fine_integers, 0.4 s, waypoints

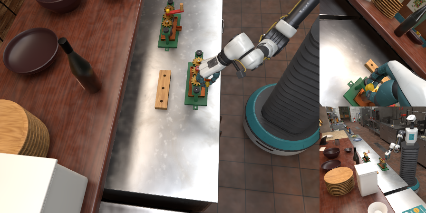R 567 -386 185, 1 -1 -100, 71 -71 1, 10, tips 15 34 124, 24 60 125, 7 58 125, -10 43 56, -22 41 51. Base. Camera 1064 -138 1078, -29 -35 -89, -61 79 -11
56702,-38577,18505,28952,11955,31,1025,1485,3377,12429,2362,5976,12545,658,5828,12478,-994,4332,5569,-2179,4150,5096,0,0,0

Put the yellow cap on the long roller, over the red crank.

50807,-46365,18527,28901,11943,196,0,1633,4801,11958,2218,5138,12261,625,5314,12265,-1005,4360,5545,-2139,4150,5099,6,-3,0
